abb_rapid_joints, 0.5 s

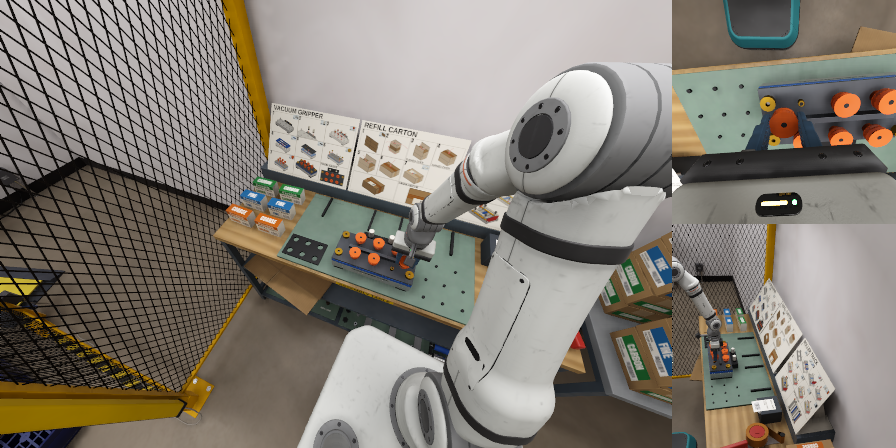R joints -23 22 133 -2 24 19, 404 145 931, 0 -1 -100, -10 99 -1, 37. Torso joints 549. Base. Camera -10 185 1573, 55 28 -79, 46 -89 0
MoveAbsJ [-23.1,22.2,133.4,-1.6,24.5,18.8], vmax, fine, tool0;
g_MoveTo 36.8;
Set_torso [548.9];
Set_base [0.0,0.0,0.0];

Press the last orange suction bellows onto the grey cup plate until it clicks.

MoveAbsJ [-27.5,24.8,132.7,-0.5,22.5,22.3], vmax, fine, tool0;
g_MoveTo 27.0;
Set_base [0.2,0.0,0.0];
